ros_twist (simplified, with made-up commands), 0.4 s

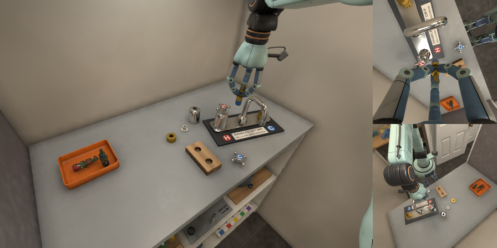R 423 -220 203, 0 1 -100, -45 89 1, 9, tips 0 -11 146, 12 7 146, -12 7 146. Base. Camera 122 237 490, 60 -48 -64, -59 -80 5

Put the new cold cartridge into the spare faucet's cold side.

twist: {linear: {x: -0.006, y: -0.234, z: 0.053}, angular: {x: 0.00, y: 0.00, z: 0.00}}
gripper: {position: 0.013}
thumb: {thumb_x: 0.000, thumb_y: 0.000, thumb_z: 0.000}
index: {index_x: 0.000, index_y: 0.000, index_z: 0.000}
middle: {middle_x: 0.000, middle_y: 0.000, middle_z: 0.000}
cmd_vel: {linear: {x: 0.000, y: 0.000}, angular: {z: 0.000}}
